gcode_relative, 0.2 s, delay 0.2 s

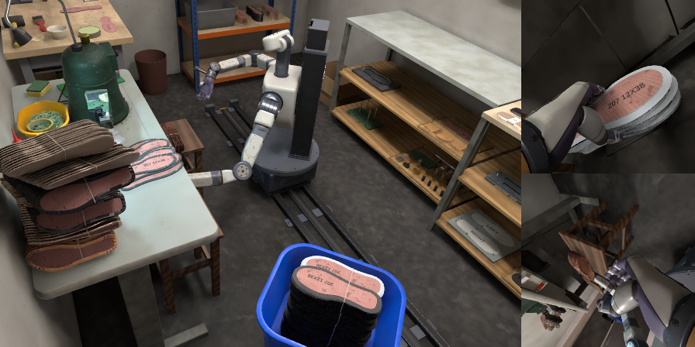R 518 -25 539, -3 95 31, 11 31 -94, 47, tips 15 16 124, 21 78 125, 4 78 125, -13 78 122, -28 80 110. L 550 694 238, 17 13 -98, -79 -58 -21, 81, tips 15 -4 125, 21 -108 123, 4 -92 125, -13 -94 122, -28 -104 103. Base. Camera -188 1942 1706, 12 -75 -65, -98 -21 6

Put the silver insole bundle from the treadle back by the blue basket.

T1 G91 G1 X0.0 Y0.0 Z0.0 A0.0 B0.0 C0.0 S46.7
T2 G91 G1 X-17.3 Y-14.8 Z32.5 A0.4 B-0.5 C1.3 S66.2
